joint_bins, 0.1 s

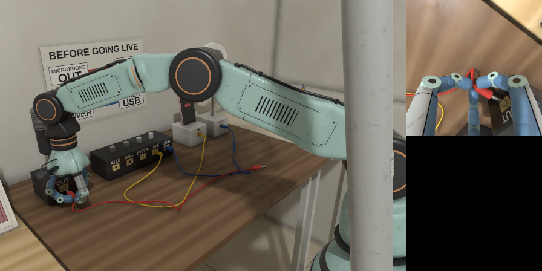R joints -29 52 49 -4 72 30, 551 326 28, -5 0 -100, 100 1 -5, 10, tips 0 -12 132, 12 6 132, -12 6 132. Torso joints 157. Base. Camera -166 620 493, 63 -68 -38, -73 -68 0

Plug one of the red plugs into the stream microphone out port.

128 130 123 128 131 127 0 128 128 128 128 128 128 128 128 128 128 128 128 128
